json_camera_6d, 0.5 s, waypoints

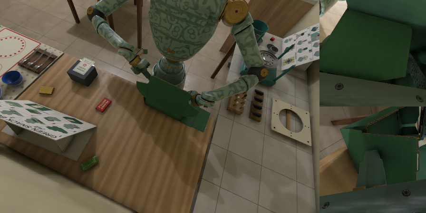R -53 -163 891, 60 64 49, 66 -5 -75, 0. L 128 -26 932, -56 6 83, -42 84 -35, 110. Base. Camera 1587, 12 -44 -89
{"right": {"position": [-0.053, -0.163, 0.891], "rotation": [0.451, -0.771, 0.450, 0.661, -0.050, -0.748], "gripper": 0.000}, "left": {"position": [0.128, -0.026, 0.932], "rotation": [0.713, 0.544, 0.442, -0.423, 0.837, -0.348], "gripper": 0.110}, "base": [0.000, 0.000, 0.000]}

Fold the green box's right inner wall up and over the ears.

{"right": {"position": [-0.034, -0.149, 0.895], "rotation": [0.449, -0.772, 0.449, 0.711, 0.005, -0.703], "gripper": 0.026}, "left": {"position": [0.128, -0.025, 0.936], "rotation": [0.720, 0.530, 0.448, -0.422, 0.847, -0.324], "gripper": 0.110}, "base": [0.000, 0.000, 0.000]}
